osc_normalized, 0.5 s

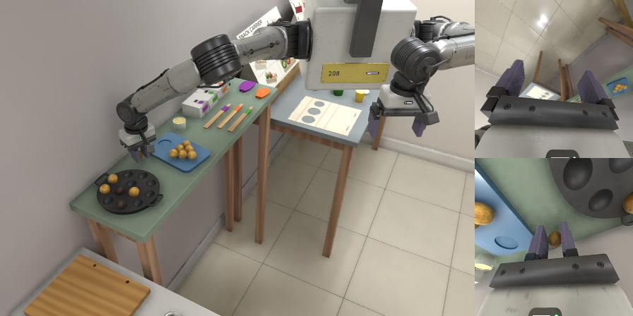R 255 -678 970, -2 -4 -100, 66 -75 2, 24. L 493 -12 1230, 0 0 -100, 0 -100 0, 94. Base. Camera 1282 -386 1793, -77 1 -63, 1 100 0

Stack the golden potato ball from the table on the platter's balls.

[-0.104, 0.335, 0.235, 0.026, -0.001, 0.405, 0.51, 0.000, 0.000, 0.000, 0.000, 0.000, 0.000, -1.00, 0.000, 0.000, 0.000]
